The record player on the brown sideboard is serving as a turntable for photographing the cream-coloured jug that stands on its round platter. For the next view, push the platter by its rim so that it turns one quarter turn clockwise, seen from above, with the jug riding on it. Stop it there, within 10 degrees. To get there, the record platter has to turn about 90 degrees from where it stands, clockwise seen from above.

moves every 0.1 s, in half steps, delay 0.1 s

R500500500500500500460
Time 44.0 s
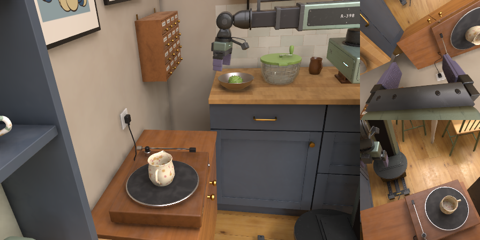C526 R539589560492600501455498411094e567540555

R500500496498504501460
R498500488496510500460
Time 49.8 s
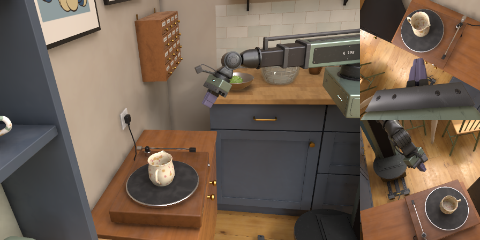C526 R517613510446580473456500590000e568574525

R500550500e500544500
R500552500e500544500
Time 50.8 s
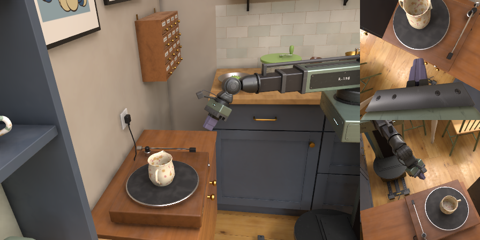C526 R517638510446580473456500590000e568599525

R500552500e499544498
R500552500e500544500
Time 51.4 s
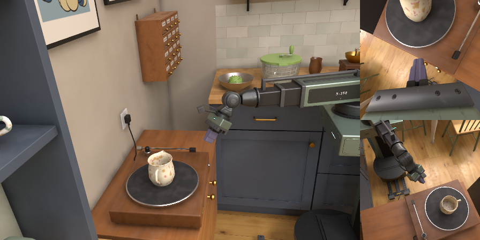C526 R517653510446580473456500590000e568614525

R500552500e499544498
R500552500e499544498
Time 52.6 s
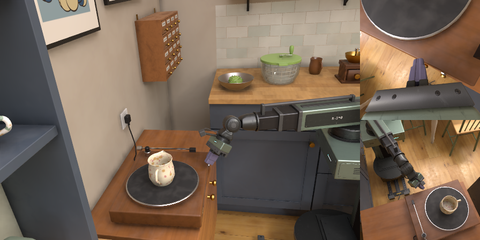C526 R517678510445579473456500590000e569640525

hold
hold
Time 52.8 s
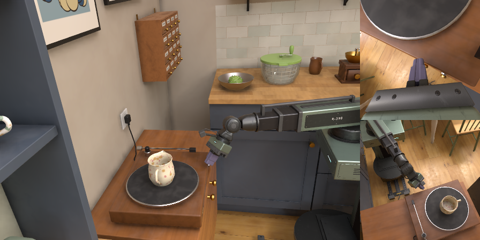C526 R517679510445579473456500590000e569640525

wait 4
R497500499
R480502492502500499500
R462504484
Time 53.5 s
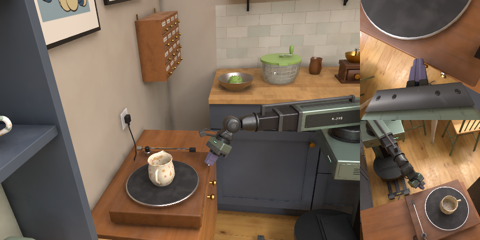C526 R516679509445579473456500590000e567640525

R451504480501500497500
R450504479502500495500
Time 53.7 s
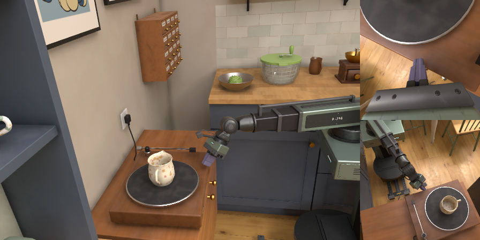C526 R513679508445579473456500590000e564640523

R454504481
R462502484501500497500
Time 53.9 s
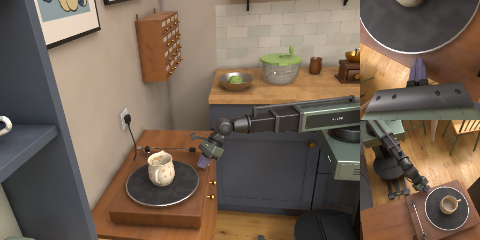C526 R507680505447581474456500590000e558640521

R473502487
R482500491
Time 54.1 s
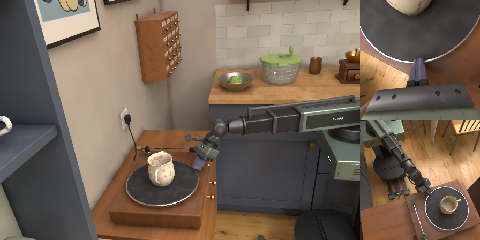C526 R503680504448581474456500590000e553640520

R494500492500502500500
R499500485501506502500
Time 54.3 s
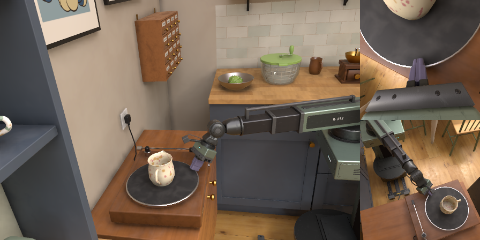C526 R501680503448582474456500590000e551640519

R503500476501510502500
R504500469498514501500
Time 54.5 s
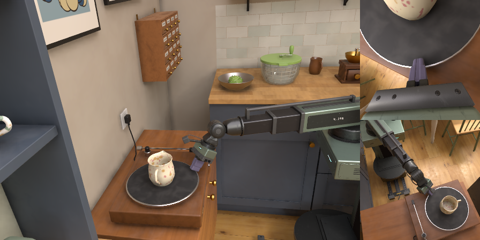C526 R502680501448582476458500591000e552640517

R506500459498516501500
R505500453500518500500
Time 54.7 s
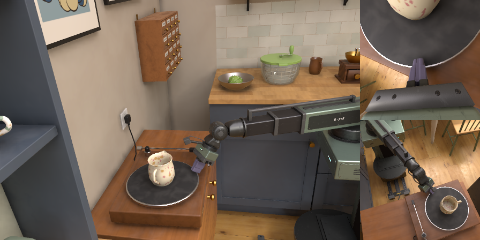C526 R503680498446581478462500593000e554640513

R502500447500522500500
R497500443498524501500
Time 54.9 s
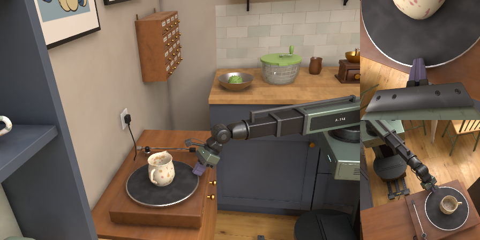C526 R504680493445582482469500595000e555640508

R493500438498524501500
R486500435500526500500
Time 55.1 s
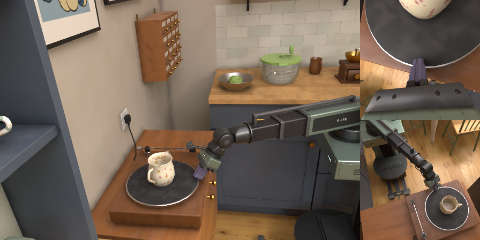C526 R504680487443581487478500598000e556640501

R480500436501526502500
R474500437501526502500
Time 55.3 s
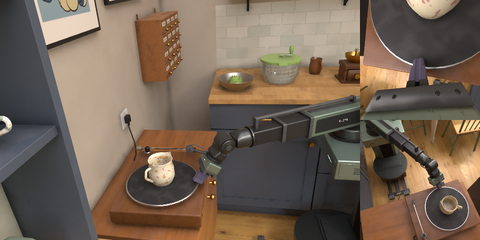C526 R504680480443582493488500599000e555640492

R467500441500528500500
R462500445498528501500
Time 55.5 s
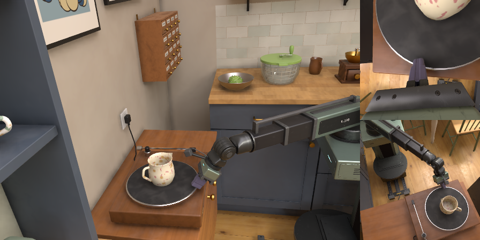C526 R501680473442581499498500600000e553640484

R459500452498526501500
R457500457500524500500
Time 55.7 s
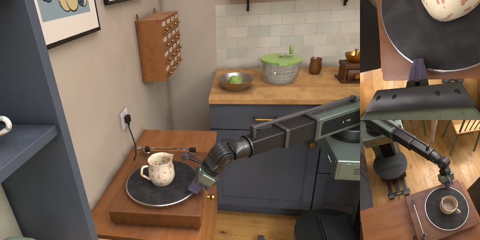C526 R498680467442581505509500600000e549640475

R456500464500522500500
R457500470500520500500
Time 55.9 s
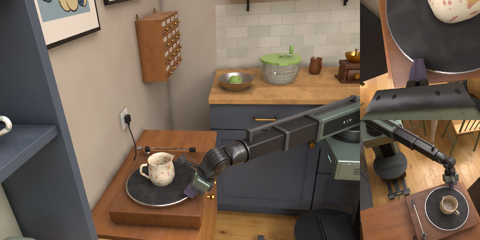C526 R494680462443581510518500598000e544640468

R461500477500516500500
R467500484500514500500
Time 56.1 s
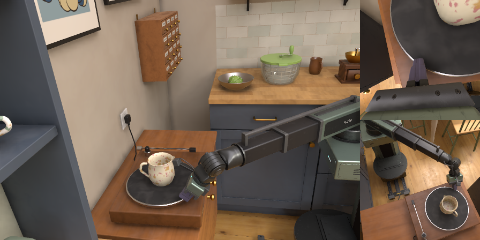C526 R489680458444581515526500597000e539640463

R475500491500512500500
R482500496500508500500
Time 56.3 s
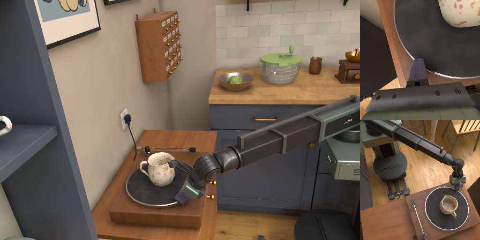C526 R486680456445581518531500595000e535640459

R488500499
hold
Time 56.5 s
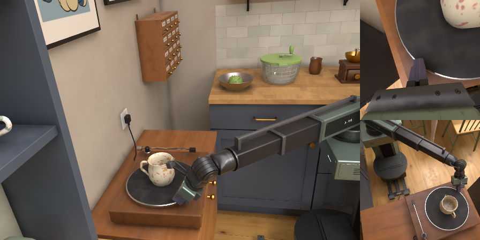C526 R484680455445581520534500594000e533640458

hold
hold
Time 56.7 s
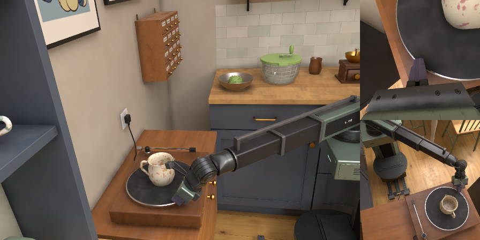C526 R484680455445581520534500594000e532640457

R503500494
R511500483500498500540
R521502475500492500540
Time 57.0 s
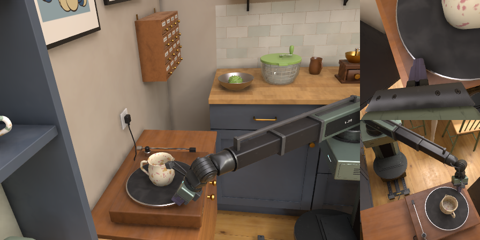C526 R484680455445581520534500594000e532640457

R530500475500486500540
R542500476500480500540
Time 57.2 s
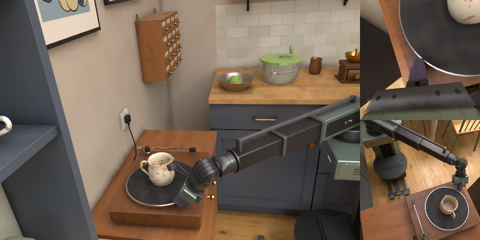C526 R487680451445581518530500595011e537640455

R553500477500476500540
R567500485500476500540
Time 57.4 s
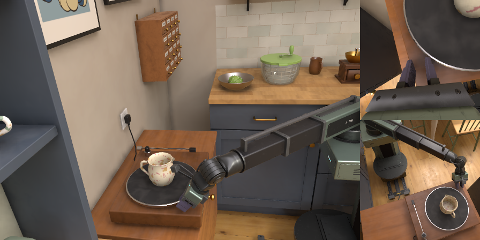C526 R490680449444581514525500597032e539640455

R574500495500474500540
R581500505500472500533
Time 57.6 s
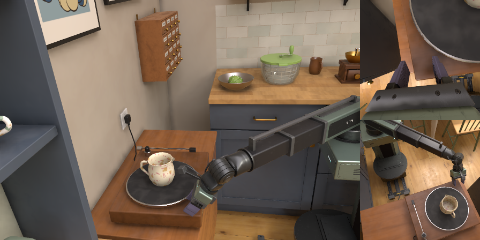C526 R498680447443581509516500599061e547640456

R587500511500474500500
R587500515500476500500
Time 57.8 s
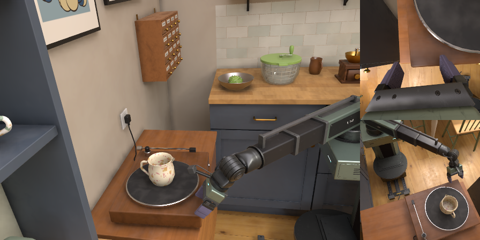C526 R507680448442581503505500600090e556640460

R583502520500476500500
R575502519500478500500
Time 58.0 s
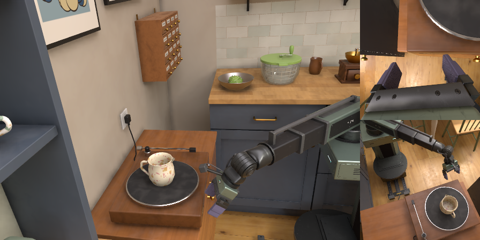C526 R516680449442581498495500600094e566640464

R563500517499482498500
R537500510
